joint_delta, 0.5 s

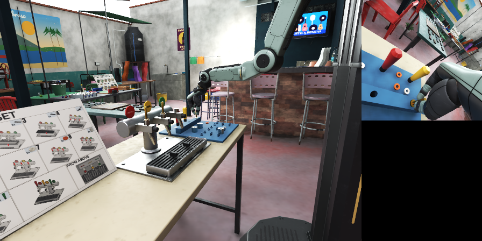R joints 29 13 72 -14 -49 6, 582 -310 859, -9 -15 -98, 84 -54 0, 0, tips 19 45 148, 22 66 150, 8 52 83, -14 48 74. Torso joints 824. Base. Camera 261 948 1149, 31 -92 -25, -95 -31 -4

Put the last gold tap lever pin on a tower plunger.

R500493550508458487500t502511496i502488496m500501494r500502495 B500500500
